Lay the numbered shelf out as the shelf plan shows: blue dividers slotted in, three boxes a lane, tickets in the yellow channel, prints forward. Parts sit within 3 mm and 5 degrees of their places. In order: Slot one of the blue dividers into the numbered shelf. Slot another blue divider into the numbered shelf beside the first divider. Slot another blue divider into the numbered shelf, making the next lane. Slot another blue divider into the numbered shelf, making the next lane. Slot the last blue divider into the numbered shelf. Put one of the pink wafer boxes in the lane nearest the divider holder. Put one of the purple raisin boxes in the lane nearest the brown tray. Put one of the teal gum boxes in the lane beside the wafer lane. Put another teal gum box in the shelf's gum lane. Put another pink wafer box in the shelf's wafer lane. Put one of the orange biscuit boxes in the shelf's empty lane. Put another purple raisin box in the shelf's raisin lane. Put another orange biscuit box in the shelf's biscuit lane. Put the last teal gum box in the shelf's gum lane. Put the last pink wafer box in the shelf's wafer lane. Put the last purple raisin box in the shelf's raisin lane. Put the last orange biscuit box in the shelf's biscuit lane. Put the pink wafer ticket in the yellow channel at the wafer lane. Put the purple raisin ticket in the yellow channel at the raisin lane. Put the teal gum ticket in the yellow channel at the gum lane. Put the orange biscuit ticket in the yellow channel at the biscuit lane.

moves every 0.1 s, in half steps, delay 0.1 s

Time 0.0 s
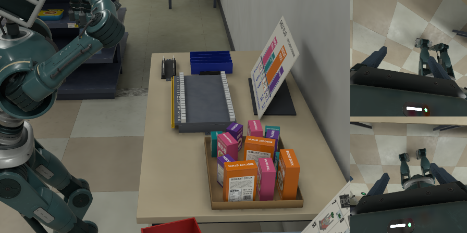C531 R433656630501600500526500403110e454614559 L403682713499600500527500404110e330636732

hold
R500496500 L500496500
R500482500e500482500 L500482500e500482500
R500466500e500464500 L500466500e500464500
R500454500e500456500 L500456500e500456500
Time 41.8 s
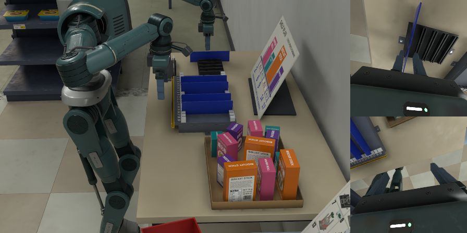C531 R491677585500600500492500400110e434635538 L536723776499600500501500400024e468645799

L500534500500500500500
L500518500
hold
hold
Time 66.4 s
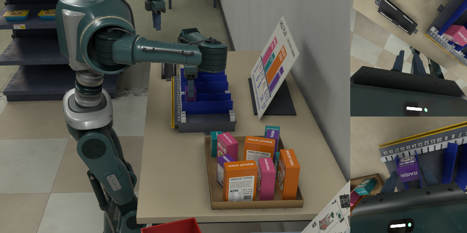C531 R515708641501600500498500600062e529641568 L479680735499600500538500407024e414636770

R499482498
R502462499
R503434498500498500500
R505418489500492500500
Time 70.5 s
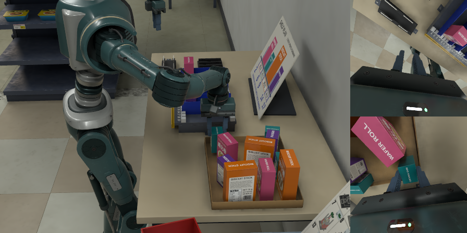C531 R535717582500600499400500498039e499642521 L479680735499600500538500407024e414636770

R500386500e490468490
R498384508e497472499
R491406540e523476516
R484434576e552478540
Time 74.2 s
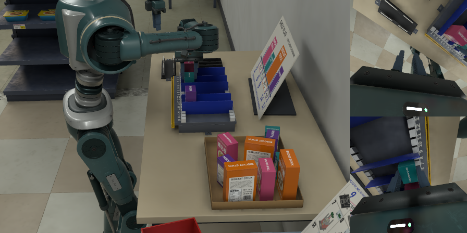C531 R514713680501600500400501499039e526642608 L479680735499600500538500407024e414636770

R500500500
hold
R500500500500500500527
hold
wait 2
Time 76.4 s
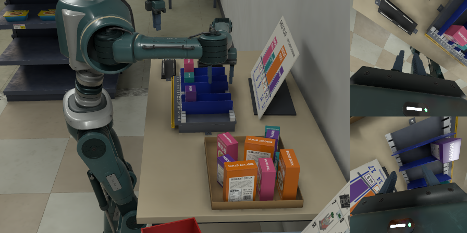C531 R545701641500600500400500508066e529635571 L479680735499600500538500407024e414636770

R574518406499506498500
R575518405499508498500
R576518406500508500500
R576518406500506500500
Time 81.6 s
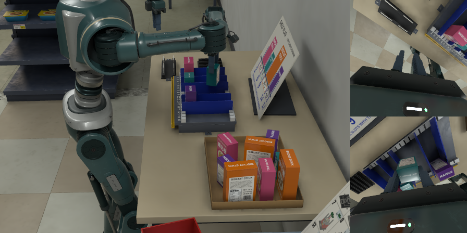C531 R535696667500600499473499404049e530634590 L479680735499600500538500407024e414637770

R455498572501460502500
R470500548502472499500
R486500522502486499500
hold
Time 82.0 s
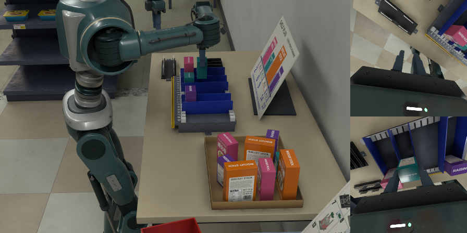C531 R527696681500600499501499400049e527635606 L479680735499600500537500407024e414637770

R500500500
hold
R500502500
R494510499
R492520498
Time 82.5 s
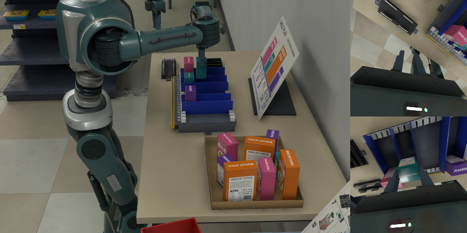C531 R526697681500600499501499400049e526635606 L479680735499600500538500407024e414637770

R494528499
R500534500
R500540500
R500546500
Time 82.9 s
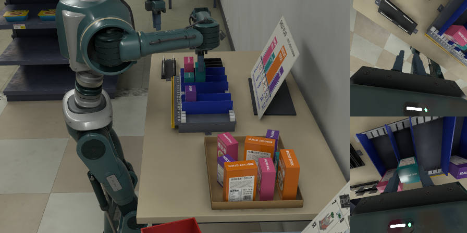C531 R525703681500600499501499400049e526638607 L479680735499600500538500407024e414637770

R500542500501500497500
R497534499
R494524499500500500500
R496514501
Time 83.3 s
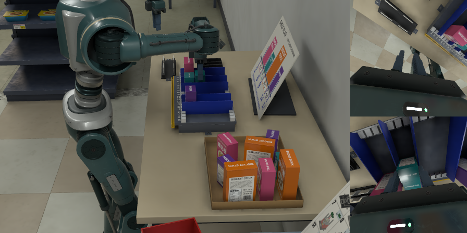C531 R525712681501600499501499400049e526643607 L479680735499600500538500407024e414637770

R497508499
hold
hold
R500500500500500500537
hold
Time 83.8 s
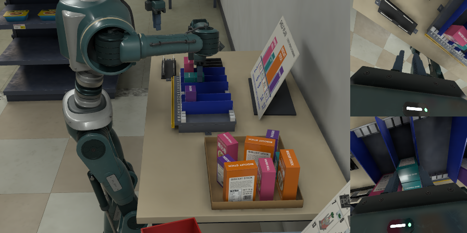C531 R524714681501600500501500400049e526644607 L479680735499600500538500407024e414637770

hold
hold
hold
hold
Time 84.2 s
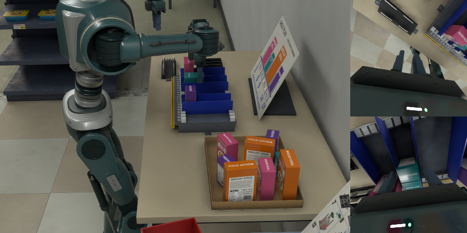C531 R524714681501600500501500400076e526644607 L479680735499600500538500407024e414637770

hold
hold
R500496500
R500480500
R501458497500502500500
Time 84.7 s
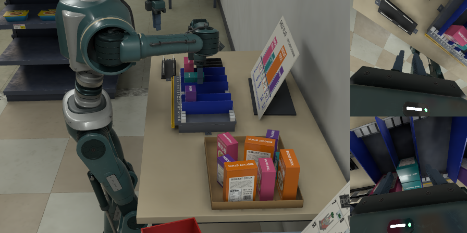C531 R524713681501600499501499400086e526644607 L479680735499600500538500407024e414637770

R503432483500512500500
R507416461500526500500
R512442426500550500500
R517480394498572501500
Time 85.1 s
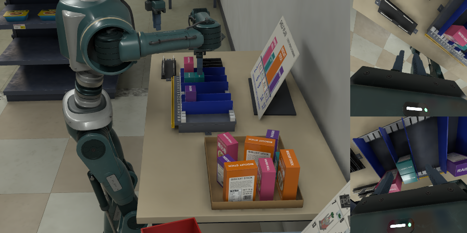C531 R525700677501600500491500400086e528637602 L479680735499600500537500407024e414637770

R520500377498582501500
R519504375500584500500
R519506375500584500500
R518506378498584501500
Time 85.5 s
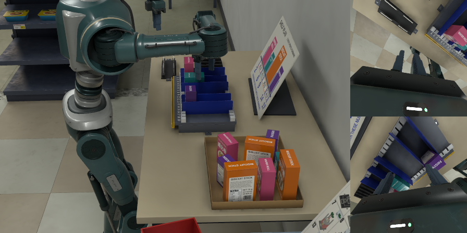C531 R529697652501600500437501422086e530634577 L479680735499600500537500407024e414637770

R520506377498584501500e470498385
R519506375498584501500e457496381
R518506378498582501500e450498391
R520504377498584501500
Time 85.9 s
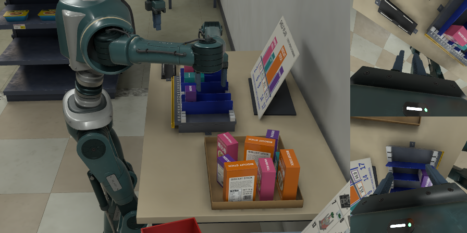C531 R533698625501600500403501475086e523634551 L479680735499600500538500407024e414637770

R520504377500584500500
R518506378500582500500
R520504380498582501500
R520504380498582501500
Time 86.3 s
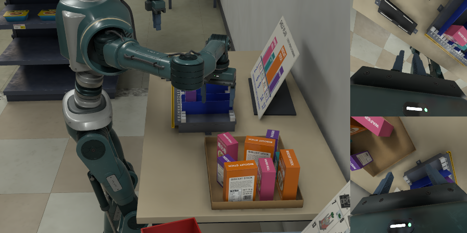C531 R537699597501600500408500538086e508636529 L479680734499600500538500407024e414637770

R519504383498580501500
R519504390497574499500
R514502415499556498500
R509500446500538500500
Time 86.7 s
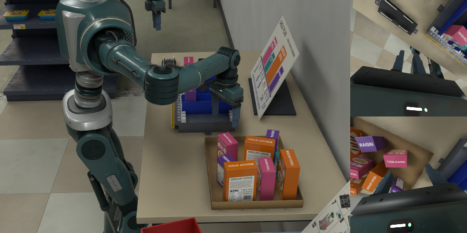C531 R541700571500600500446500584086e492638516 L479680734499600500538500407024e414637770

R504500473500518500500
hold
R500500500497500499500
R501500502
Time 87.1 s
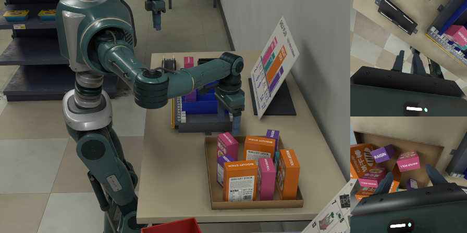C531 R542700564500600500462500592086e487638513 L479680735499600500538500407024e414637770

R501500502500500500500
R500504500
R500518500
R500536500
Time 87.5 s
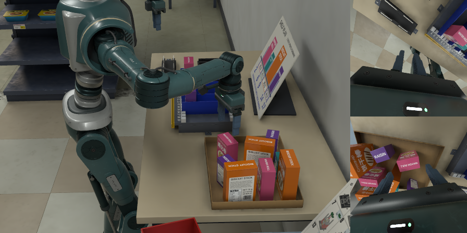C531 R543700564500600499462501593086e488638513 L479680735499600500538500407024e414637770

R500550500
R500554500e509502503
R500548500e508502504
R500536500502500499500e507502503
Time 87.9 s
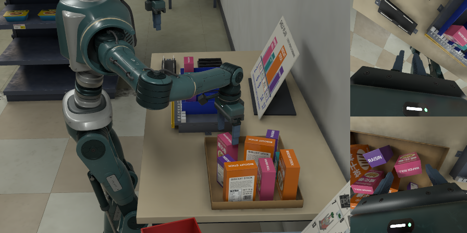C531 R542710564500600499462501592086e489639514 L479680735499600500538500407024e414637770

R500520500
hold
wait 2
R500500500500500500479
hold
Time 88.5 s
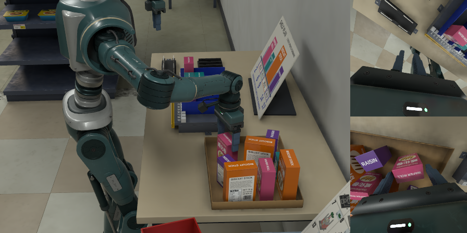C531 R543715564500600500462500592086e490639514 L479680735499600500538500407024e414637770

hold
hold
hold
hold
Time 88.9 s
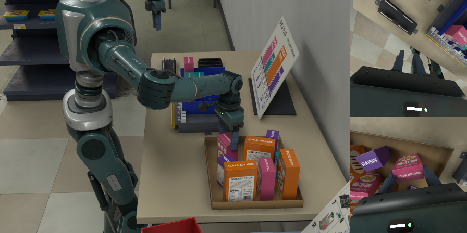C531 R543715564500600500462500592069e490639514 L479680735499600500538500407024e414637770

R500490500
R500470500
R500442500
R500412500
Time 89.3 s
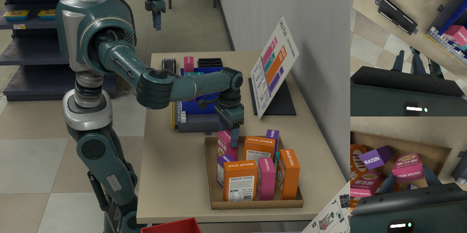C531 R543711564500600500462500592069e489639514 L479680735499600500538500407024e414637770

R498396511
R496396529498502501500
R494416558498504501500
R489450590500508500500
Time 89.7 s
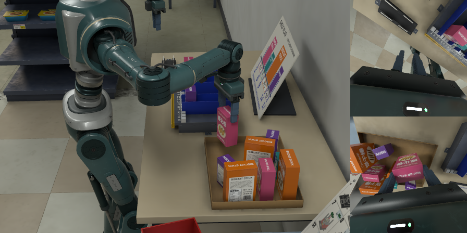C531 R542689568501600500463501593069e489636514 L479680734499600500538500407024e414637770

R485474612500508500500e570474549
R485482619501508502500
R487482618501510502500
R485484617501510502500
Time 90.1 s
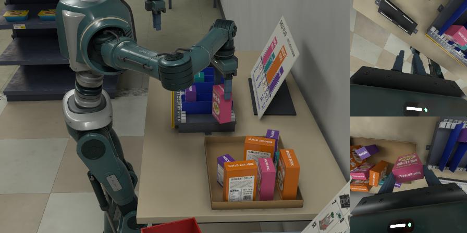C531 R539683593500600499469501595069e503631524 L479680735499600500538500407024e414637770

R485482617500510500500
R485482617500510500500e561472592
R484482618502510499500
R484482615502508499500
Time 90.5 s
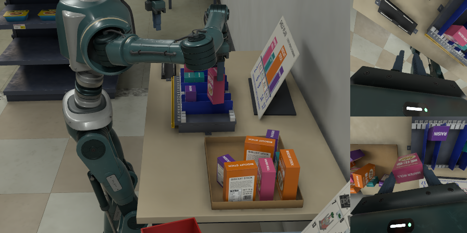C531 R536679619500600499477501597069e518626543 L479680735499600500537500407024e414637770

R485482617500508500500
R487482616500510500500
R485482617502510499500
R485482617503510501500
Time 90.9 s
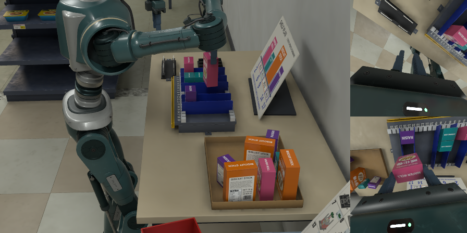C531 R533675645500600499484501599069e527622567 L479680735499600500538500407024e414637770

R485482617502508499500
R485482617502508499500
R487482616502510499500
R487482616500510500500
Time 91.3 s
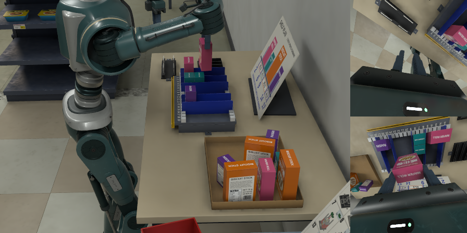C531 R529671671500600499491501600069e527620593 L479680735499600500538500407024e414637770

R488490613500508500500
R488506613502508499500
R491538586502506499500
R498576543502504499500
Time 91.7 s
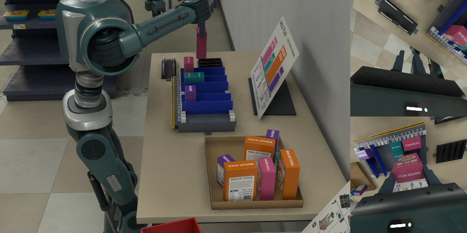C531 R526671695500600499497501600069e519620619 L479680735499600500538500407024e414637770

R503586512
R504568499
R502540499
R501516497
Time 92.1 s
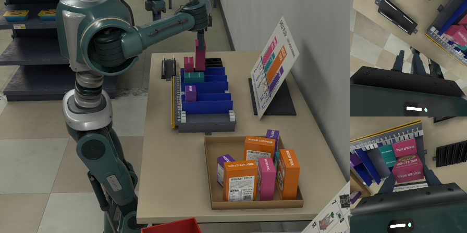C531 R526687699500600500499500600069e517628624 L479680734499600500537500407024e414637770

hold
R502500499
hold
hold
